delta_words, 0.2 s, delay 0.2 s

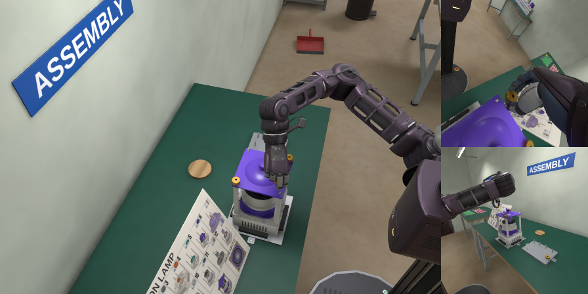R 134 822 608, 0 100 1, 5 1 -100, 19, tips 12 23 104, 20 54 106, 6 55 106, -8 36 47, -18 35 42. Base. Camera 1124, -3 74 67, 100 3 0

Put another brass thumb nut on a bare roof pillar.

R down 16 near 3 ccw 1 close 15t501511498i499495499m500493497r500500500l500500500 B500500500
